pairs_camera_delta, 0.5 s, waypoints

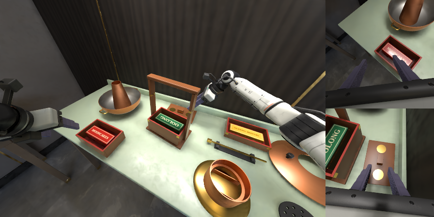R 178 -19 684, -51 46 73, 45 -57 68, 50. L -379 80 410, -23 28 93, 92 -25 30, 80. Base. Head -6 40. Camera 522, 0 -76 -64

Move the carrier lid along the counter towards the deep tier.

R: position x=-35 y=-12 z=+14 rotation rx=+0.2 ry=-0.4 rz=+0.2 | L: position x=+0 y=+0 z=+0 rotation rx=+0.0 ry=+0.1 rz=+0.0 | base forward=+0 left=+0 turn_left=+0.0
